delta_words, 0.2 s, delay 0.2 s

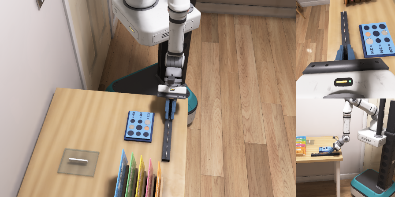R 89 1088 778, -8 67 -73, -99 -1 11, 12. Base. Camera 1123, 0 78 62, 100 0 0

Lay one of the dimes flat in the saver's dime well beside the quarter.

R right 0 tipaway 0 close 12
